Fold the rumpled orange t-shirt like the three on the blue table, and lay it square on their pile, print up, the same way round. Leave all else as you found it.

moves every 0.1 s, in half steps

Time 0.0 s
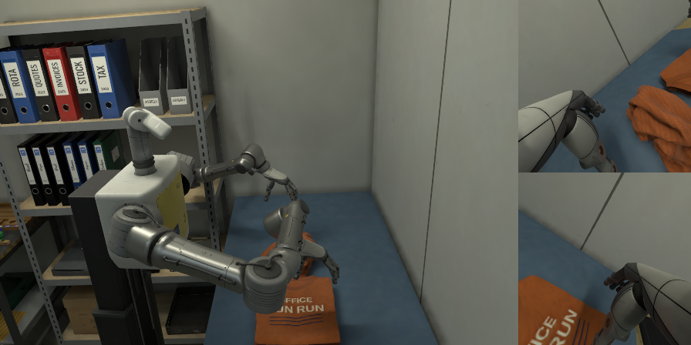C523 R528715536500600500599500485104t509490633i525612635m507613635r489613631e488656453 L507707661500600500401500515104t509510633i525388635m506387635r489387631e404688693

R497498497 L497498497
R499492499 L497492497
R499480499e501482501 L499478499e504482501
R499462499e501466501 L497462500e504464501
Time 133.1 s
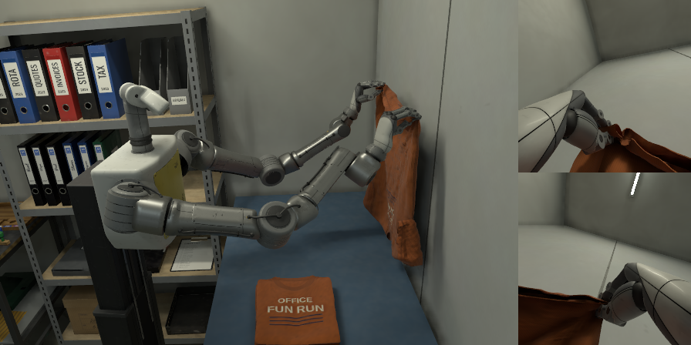C523 R608596565593482531483402494000t517541635i525554636m506553636r489552632e496643496 L614596671591469473511583445000t517458634i527447636m507448636r489448632e495667647

R477552498500500500500t506543477 L477548498499500501500t505460478
R469544499499500501500t506543477e492532488 L470544497t505460478
R460538499t506543477 L460540496497500503500t505460478
R450534498499500501500t506543477 L452534497497498503500t505460478
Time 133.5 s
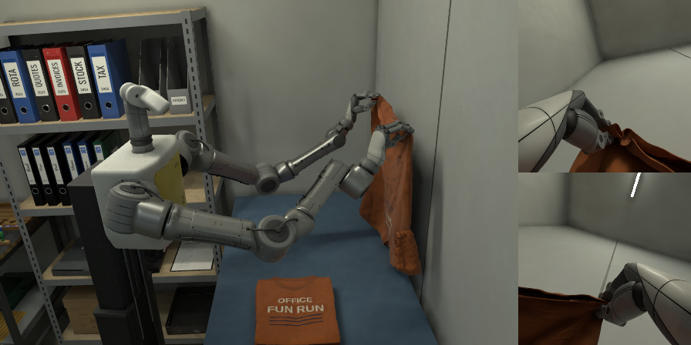C523 R604605566594483531484401495000t517541635i525554636m506553636r489552632e493651492 L610606671592470473510582444000t517458634i527446636m507448636r489448632e490676646

R445532499t506543477 L445530499497498503500t505460478
R441532500500500503500t506543477 L443530500497498503500t505460478
R442534501t506543477 L443532500t505460478
R445534501499498501500t506543477e480538477 L446534500496498502500t505460478
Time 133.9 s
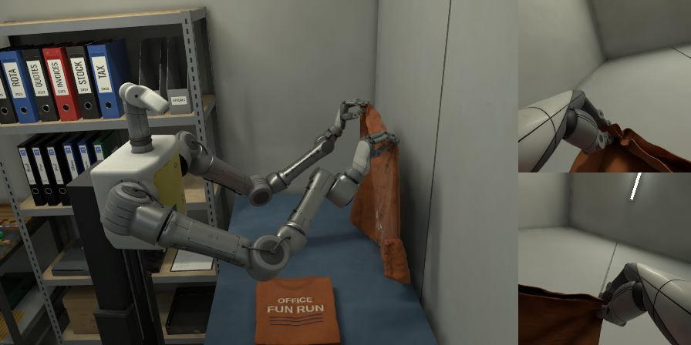C523 R592614566594485531486401495000t517541635i525554636m506553636r489552632e488663487 L598614671593472475509581442000t517458634i527446636m507448636r489448632e481687643

R449534500497498503500t506543477e482534478 L448534501496498502500t505460478
R452536500t506543477e481532483 L452536500496498502500t505460478
R452536500500500503500t506543477e480534487 L452536500497500503500t505460478
R453536501500500503500t506543477 L453536498496500502500t505460478
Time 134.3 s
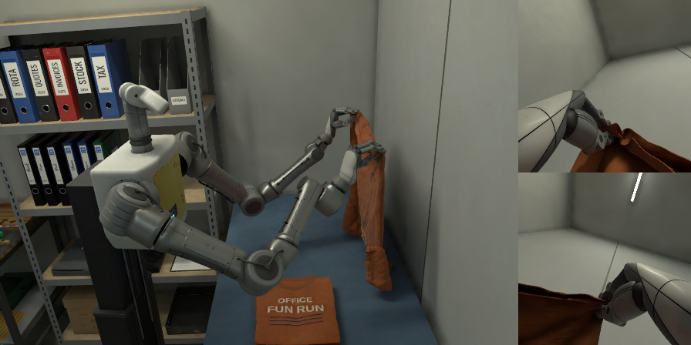C523 R582622567594488531488401496000t517541635i525554636m506553636r489552632e484670482 L589622672594474477508580440000t517458634i527446636m507448635r489448632e473696639

R453536501499500504500t506543477 L452536500496498502500t505460478
R453538501t506543477 L453536498496498502500t505460478
R452538500499500501500t506543477 L452536500497498503500t505460478
R452538500499500501500t506543477 L452538500497498503500t505460478
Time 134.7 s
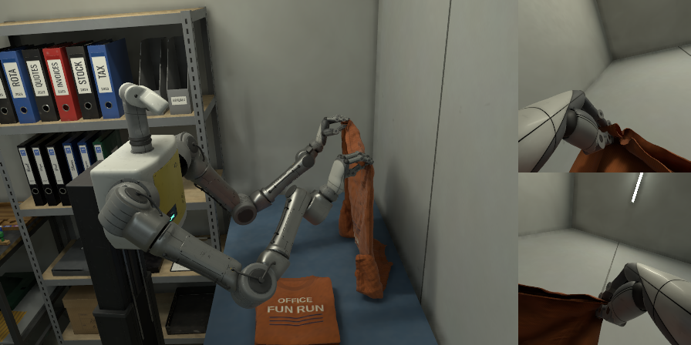C523 R573630567594490531491400497000t517541635i525554636m506553636r489552632e479678479 L579630673595475479507578438000t517458634i527446636m507448635r489448632e464703636

R452536502499500504500t506543477 L453538501496498502500t505460478
R453538501t506543477 L455538499496498502500t505460478
R455538499500500503500t506543477 L455538499496500502500t505460478
R455538499497500503500t506543477e477524487 L455538499497500503500t505460478
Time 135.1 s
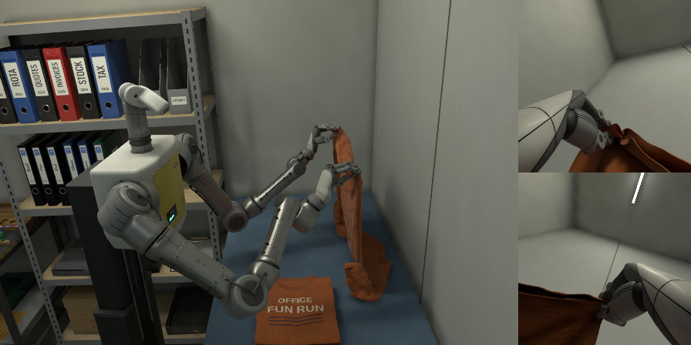C523 R564639568595493531493400497000t517541635i525554636m506553636r489552632e472685477 L570639673595476481507576436000t517458634i527446636m507448635r489448632e455709632

R453538501497500503500t506543477e477522487 L453538501497498503500t505460478
R453538501t506543477 L453538501496498502500t505460478
R453540501500500503500t506543477 L455538499496498502500t505460478
R455540499499500504500t506543477 L455540499497498503500t505460478
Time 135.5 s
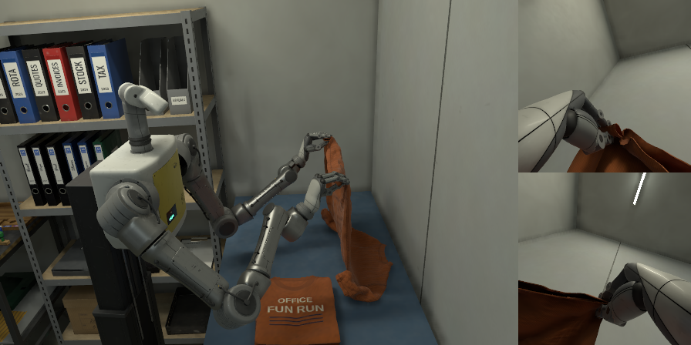C523 R555647568595495531495400499000t517541635i525554636m506553636r489552632e467691475 L561647674596478483506575434000t517458634i527446636m507448635r489448632e445714630

R453540501499498504500t506543477 L455540499497498503500t505460478
R455540499t506543477 L455540499496498502500t505460478
R456540501500500503500t506543477 L455538499496498502500t505460478
R456540501499500504500t506543477 L456540501496498502500t505460478
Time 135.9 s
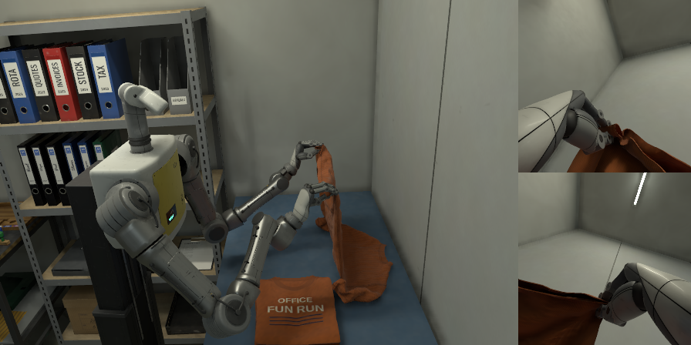C523 R546656569595498532498400499000t517541635i525554636m506553636r489552632e460696473 L552656674597479485506573432000t517458634i527446636m507448635r489448632e434717627

R456540501t506543477 L456540501497500503500t505460478
R456542501499500501500t506543477e471520493 L457542499497500503500t505460478
R456542501500500503500t506543477e473518494 L456542498497498503500t505460478
R457542499499500504500t506543477 L457542499494498503500t505460478
